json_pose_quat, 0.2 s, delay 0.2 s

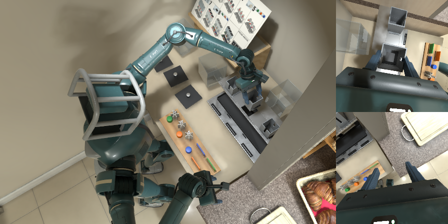R 409 -238 332, 42 6 -90, 17 -99 1, 72. L 612 172 264, 24 -42 -87, -88 -48 -1, 58. Base. Camera 342 -406 1392, -9 42 -90, 99 -1 -11
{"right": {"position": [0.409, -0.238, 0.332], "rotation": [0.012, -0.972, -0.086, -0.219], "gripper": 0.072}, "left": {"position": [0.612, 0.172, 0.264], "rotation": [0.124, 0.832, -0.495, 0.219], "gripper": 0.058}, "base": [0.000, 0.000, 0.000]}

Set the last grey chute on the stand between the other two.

{"left": {"position": [0.613, 0.171, 0.252], "rotation": [0.124, 0.835, -0.488, 0.221], "gripper": 0.052}}
